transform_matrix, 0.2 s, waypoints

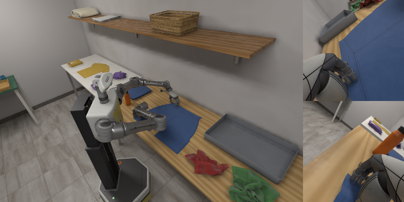R 204 315 18, -3 4 -100, -64 76 5, 55, tips 13 15 134, 25 86 135, 7 86 135, -11 87 131. L 597 503 19, 3 -4 -100, -67 74 -5, 56, tips 13 -15 134, 25 -86 136, 7 -87 135, -11 -87 131. Base. Camera 439 -959 1131, -5 81 -58, 100 -1 -9
right matrix: -0.764 -0.645 -0.030 0.204 -0.645 0.763 0.038 0.315 -0.002 0.048 -0.999 0.018; gripper: 0.055; thumb: 0.013 0.015 0.134; index: 0.025 0.086 0.135; middle: 0.007 0.086 0.135; ring: -0.011 0.087 0.131
left matrix: -0.741 -0.671 0.028 0.597 -0.671 0.740 -0.041 0.503 0.006 -0.049 -0.999 0.019; gripper: 0.056; thumb: 0.013 -0.015 0.134; index: 0.025 -0.086 0.136; middle: 0.007 -0.087 0.135; ring: -0.011 -0.087 0.131
base: 0.000 0.000 0.000

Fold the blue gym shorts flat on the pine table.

right matrix: -0.764 -0.644 -0.035 0.205 -0.645 0.763 0.041 0.314 0.000 0.054 -0.999 0.014; gripper: 0.053; thumb: 0.013 0.017 0.134; index: 0.025 0.084 0.135; middle: 0.007 0.084 0.135; ring: -0.011 0.085 0.131
left matrix: -0.741 -0.671 0.029 0.597 -0.671 0.740 -0.046 0.503 0.010 -0.053 -0.999 0.015; gripper: 0.053; thumb: 0.013 -0.017 0.134; index: 0.025 -0.084 0.136; middle: 0.007 -0.085 0.135; ring: -0.011 -0.085 0.131
